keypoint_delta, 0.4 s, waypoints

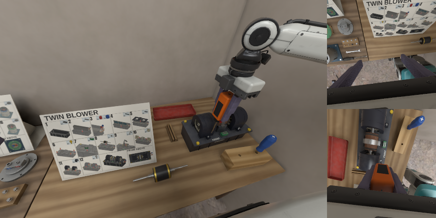R 223 299 305, 1 100 0, 27 -1 -96, 42. L -375 173 87, 0 100 0, 97 0 25, 128. Base. Camera 561, 0 67 74, 100 0 0

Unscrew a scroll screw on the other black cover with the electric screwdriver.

R496529500501499491496500510 L500500500
